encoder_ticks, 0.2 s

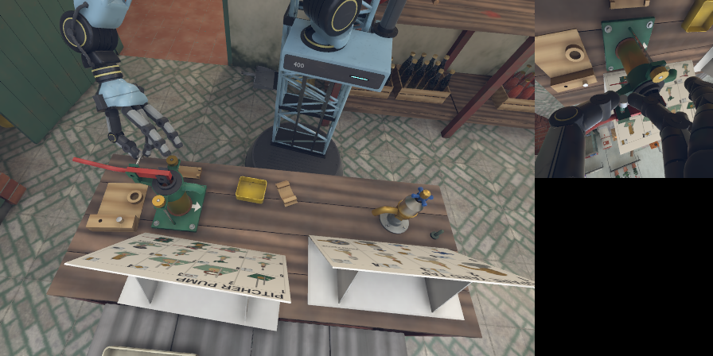R joints 46 36 -3 102 -128 -53 -1, 641 -385 202, 48 39 -79, -19 92 33, 10, tips 0 -18 176, 30 94 176, 0 15 178, -30 94 177. Torso joints 530. Base. Camera 964 27 780, -50 -10 -86, -27 96 5
2567,2459,2018,3214,597,1445,2037,10,0,-18,176,30,94,176,0,15,178,-30,94,177,530,0,0,2048

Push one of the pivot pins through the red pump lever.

2560,2463,2018,3206,598,1447,2045,0,0,-10,173,30,94,176,0,1,172,-30,94,177,530,0,0,2048
